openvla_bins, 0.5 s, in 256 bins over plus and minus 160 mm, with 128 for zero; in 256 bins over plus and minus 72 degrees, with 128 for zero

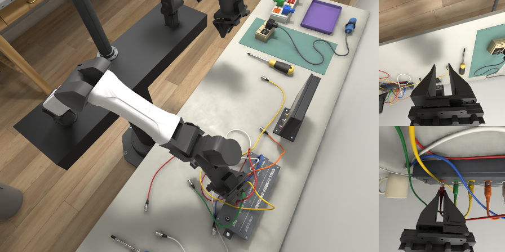R 123 207 610, 57 80 19, 75 -60 27, 10. L 132 -348 820, 33 62 71, 64 -70 32, 30. Camera 1511, -4 -47 -88

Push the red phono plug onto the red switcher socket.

128 131 133 127 129 127 0 128 128 128 128 128 128 102
